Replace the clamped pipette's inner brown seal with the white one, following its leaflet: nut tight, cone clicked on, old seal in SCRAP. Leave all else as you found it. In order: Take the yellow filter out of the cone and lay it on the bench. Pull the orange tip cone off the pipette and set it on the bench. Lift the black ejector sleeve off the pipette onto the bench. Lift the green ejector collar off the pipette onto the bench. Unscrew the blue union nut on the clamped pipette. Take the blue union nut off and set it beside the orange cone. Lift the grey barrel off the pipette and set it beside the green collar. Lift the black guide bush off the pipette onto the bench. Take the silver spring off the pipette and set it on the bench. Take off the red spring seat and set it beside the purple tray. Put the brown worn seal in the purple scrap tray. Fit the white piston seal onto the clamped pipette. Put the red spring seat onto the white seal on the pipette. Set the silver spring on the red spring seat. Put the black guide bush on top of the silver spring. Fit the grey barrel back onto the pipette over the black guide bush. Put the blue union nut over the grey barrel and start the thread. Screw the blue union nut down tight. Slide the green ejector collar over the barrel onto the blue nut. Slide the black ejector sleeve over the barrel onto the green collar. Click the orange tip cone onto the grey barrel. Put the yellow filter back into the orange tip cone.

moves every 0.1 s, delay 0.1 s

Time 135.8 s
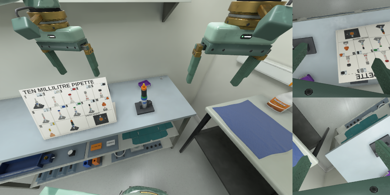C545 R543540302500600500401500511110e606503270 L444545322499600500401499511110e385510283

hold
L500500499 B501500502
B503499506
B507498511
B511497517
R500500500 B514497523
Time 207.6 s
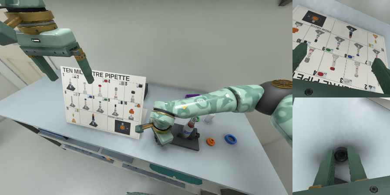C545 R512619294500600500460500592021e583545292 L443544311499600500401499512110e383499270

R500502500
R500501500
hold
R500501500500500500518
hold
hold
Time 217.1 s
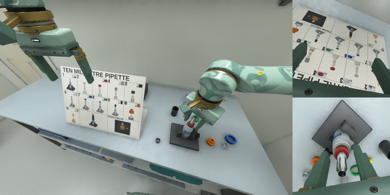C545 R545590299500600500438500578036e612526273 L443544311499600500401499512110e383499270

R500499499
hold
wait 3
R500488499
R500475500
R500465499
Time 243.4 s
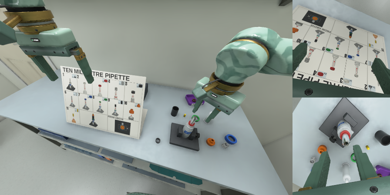C545 R550574298500600501438500578040e616520267 L443544311499600500401499512110e383499270

R541527489
R540536488
R538539489
R536541490
R534542490
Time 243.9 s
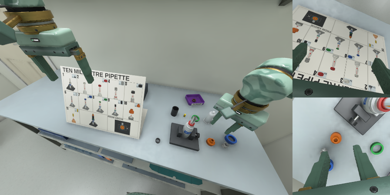C545 R571588293500600500438499578040e629530249 L443544311499600500401499512110e383499270

R533542491
R530539492
R523530493
R514520495
R507509498500500499500
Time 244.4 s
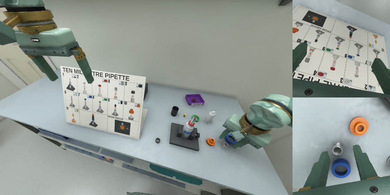C545 R587610288499600500438500578040e634539235 L443544311499600500401499512110e383499270

R502502499
hold
hold
hold
R500509500
R500518500
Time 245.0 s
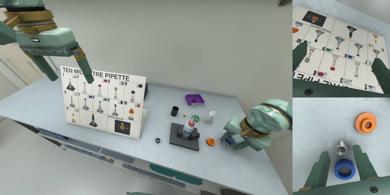C545 R589612288500600500438500578040e634540234 L443544311499600500401499512110e383499270

R500516500
R500509500
hold
hold
R500500499500499500460
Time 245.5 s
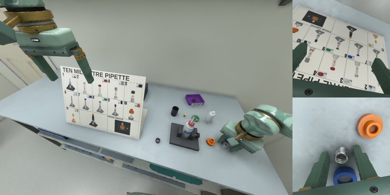C545 R589619288500600500438500578040e634542236 L443544311499600500401499512110e383499270

hold
hold
hold
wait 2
R495488501
R489475503
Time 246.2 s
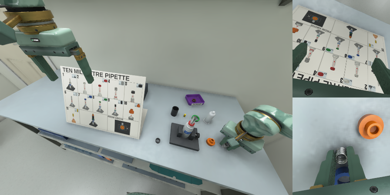C545 R589619288500600500437500578019e634542236 L443544311499600500401499512110e383499270

R481464505
R474458507500501501500e495483517
R470456508
R468456508
R466458508
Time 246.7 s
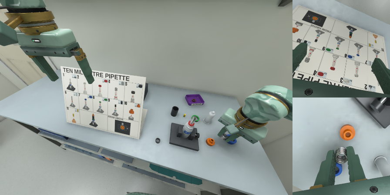C545 R578600291500600501438499578019e632535243 L443545312499600500401499512110e383499271

R465459509
R463461509
R460464510
R459471511
R461479510
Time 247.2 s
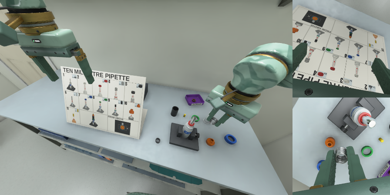C545 R558578296500600500438500578019e621524261 L443545311499600500401499512110e383499271

R471492507
R482502504
R492504501
hold
hold
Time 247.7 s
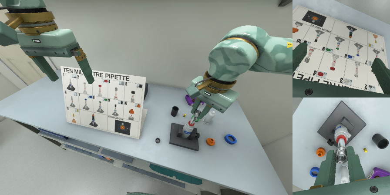C545 R545574299500600500438500578019e612521271 L443545311499600500401499512110e383499270

hold
R501510500
R501520500
R500525499
R500526499
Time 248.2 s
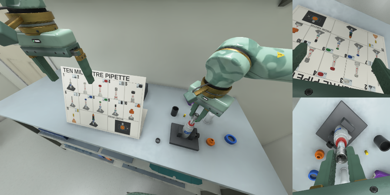C545 R545580300500600500438500578019e612523272 L443545311499600500401499512110e383499271

R500520499
R500511499
R500505499
hold
hold
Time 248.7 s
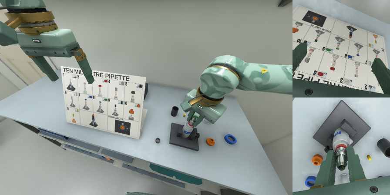C545 R545587300500600500438500578019e612528273 L443545312499600500401499512110e383499271

hold
R500501500500500500521
hold
hold
R500499499
R500493499500501500500
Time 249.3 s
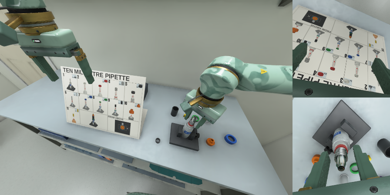C545 R545588300500600500438500578040e612528273 L443545311499600500401499512110e383499270

R500484499500503500500
R495480499500504500500
R487483498500505500500
R475494496500505500500
R462508494500505500500e472502524
